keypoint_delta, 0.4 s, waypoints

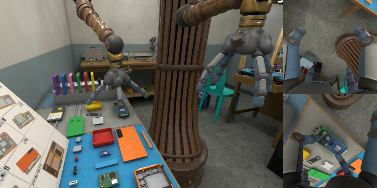R -110 312 652, 3 100 1, 25 0 -97, 79, tips 0 -56 179, 146 0 157, 0 43 175, -146 0 158. L 312 148 444, 0 100 0, -100 0 2, 195, tips 0 110 179, 110 0 179, 0 -110 179, -110 0 179. Base. Camera 362, 1 37 93, 100 -2 0

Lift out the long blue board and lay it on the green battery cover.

R509503503505500464495500536t500520487i500500500m500482488r501500501 L500500500 B500500500
